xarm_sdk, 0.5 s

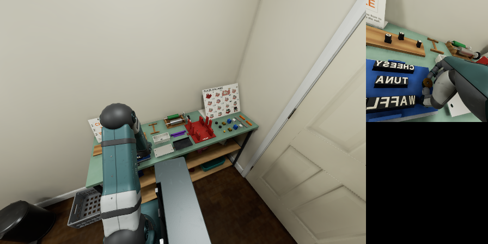R 43 -505 17, 24 -11 -97, -40 -91 1, 14, tips 13 28 106, 17 68 108, 6 45 63. Base. Head -105 41. Camera -82 92 797, -20 -73 -66, -97 26 0
arm.set_servo_cartesian([43.4, -505.0, 16.9, 179.6, -15.0, -23.8])
arm.set_gripper_position(120)
arm.move_thumb(12.9, 27.5, 106.0)
arm.move_index(17.1, 67.6, 107.9)
arm.move_middle(6.3, 44.6, 63.1)
base.move(0.0, 0.0, 0.0)
head.move(-105.1, 41.3)

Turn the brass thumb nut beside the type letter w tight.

arm.set_servo_cartesian([42.0, -504.8, 15.8, 179.7, -15.0, -24.3])
arm.set_gripper_position(240)
arm.move_thumb(17.1, 16.6, 107.0)
arm.move_index(16.1, 72.6, 107.9)
arm.move_middle(6.3, 43.8, 73.0)
base.move(-0.2, 0.0, 0.0)
